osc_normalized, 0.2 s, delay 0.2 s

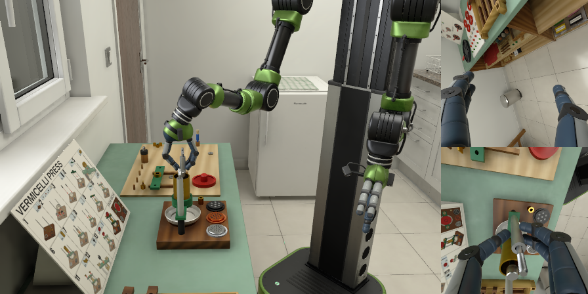R 639 -171 180, -5 3 -100, -88 47 6, 15, tips 0 -15 144, 12 16 145, -12 17 145. L 474 365 168, 67 24 -70, -66 -24 -71, 126, tips 0 75 145, 12 -74 147, -12 -74 147. Base. Camera 1292 731 683, -62 -69 -37, -74 67 1

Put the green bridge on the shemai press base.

[-0.135, -0.213, -0.050, -0.008, -0.003, -0.057, 0.21, 0.000, 0.000, 0.000, 0.000, 0.000, 0.000, 0.000, 0.000, 0.000, 0.000, 0.000, 0.000, 0.000, 0.000, 0.000, -1.00, 0.000, 0.000, 0.000, 0.000, 0.000, 0.000, 0.000, 0.000, 0.000, 0.000, 0.000, 0.000]
